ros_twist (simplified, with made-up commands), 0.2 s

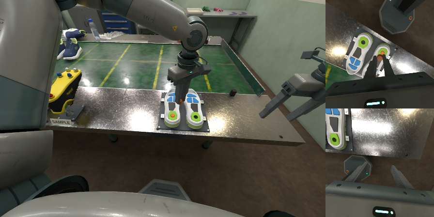R 441 -393 206, 0 0 -100, 0 -100 0, 88. L 496 -21 188, -1 1 -100, -67 74 2, 21. Base. Head 8 49. Camera 132 9 544, 64 9 -76, 14 -99 0

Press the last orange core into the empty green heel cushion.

right_twist: {linear: {x: 0.000, y: 0.000, z: 0.000}, angular: {x: 0.00, y: 0.00, z: 0.00}}
right_gripper: {position: 0.088}
left_twist: {linear: {x: 0.029, y: -0.228, z: -0.188}, angular: {x: 0.00, y: 0.00, z: 0.00}}
left_gripper: {position: 0.010}
cmd_vel: {linear: {x: 0.000, y: 0.000}, angular: {z: 0.00}}
head: {pan: 0.00, tilt: 0.00}
